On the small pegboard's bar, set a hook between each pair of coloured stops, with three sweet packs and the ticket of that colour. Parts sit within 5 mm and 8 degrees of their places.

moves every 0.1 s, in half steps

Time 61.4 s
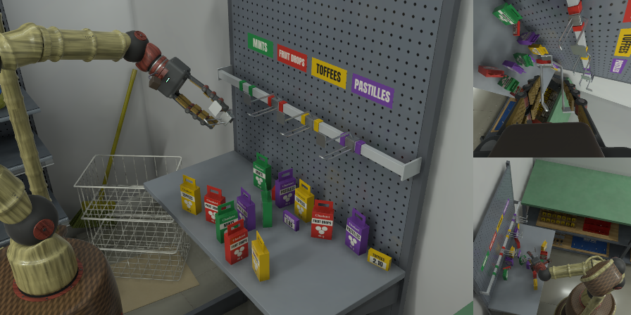C530 R480643560576558472559419492047e361583500

R476458582490518467500
R486466588488518466500
R495472589489516464500
R505482592489516464500
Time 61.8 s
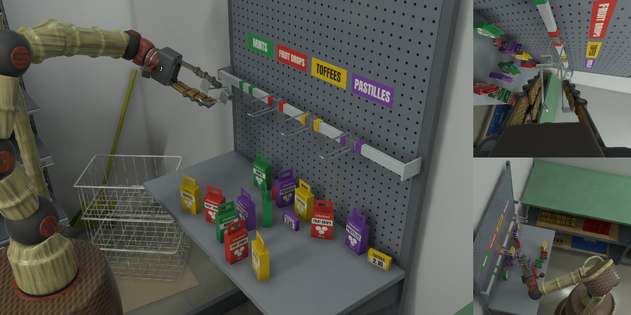C530 R478636579584536459536407492047e371584515

R516490595489516464500
R527498596488516466500
R536506595488516466500
R538510586490514470500
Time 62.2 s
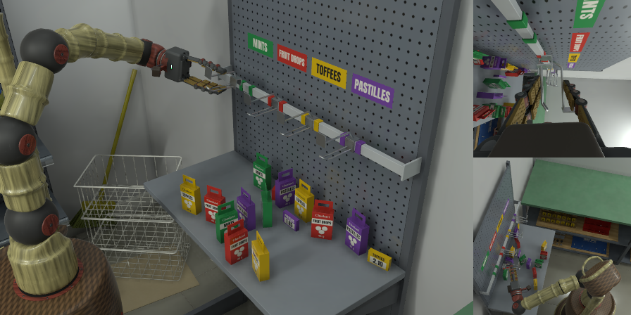C530 R483636599584512447513401497047e382592541

R536512572492510474500
R527508548493506482500
R518506526496504489500
R508502509498502493500
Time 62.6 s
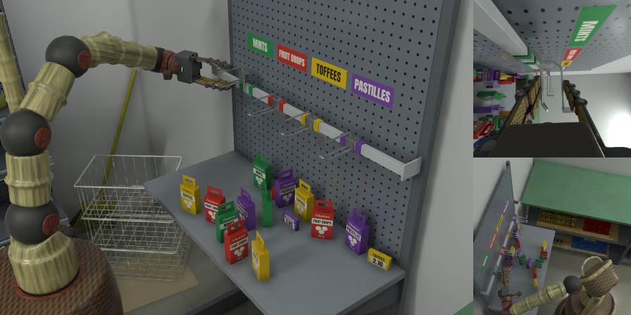C530 R488638609582501443501400500047e389601557

hold
R500498497
hold
hold
R502508501
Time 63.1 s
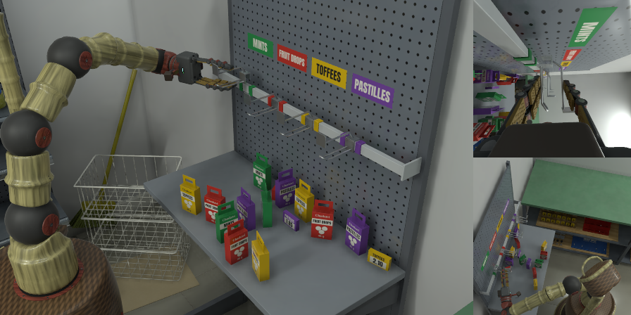C530 R489638609582500443500400500047e390602559

R506516502
R509518504
R509510504
R503504502500498500500
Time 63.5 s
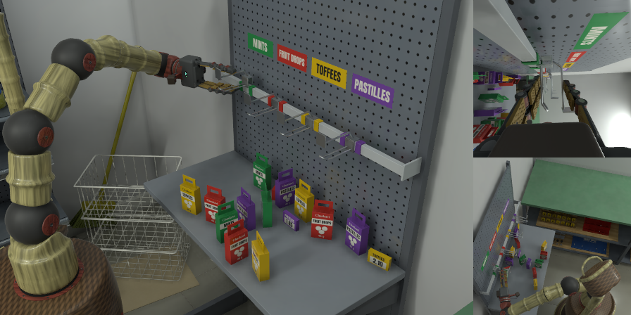C530 R491642611582500443500400501047e392604561

R500504500
R498510499
R498516499
R498518499
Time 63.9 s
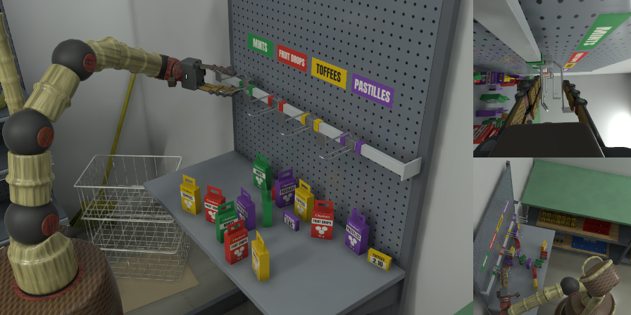C530 R490644611582500443500400501047e392605561

R498518499
R498514499
R498508499
R498502499
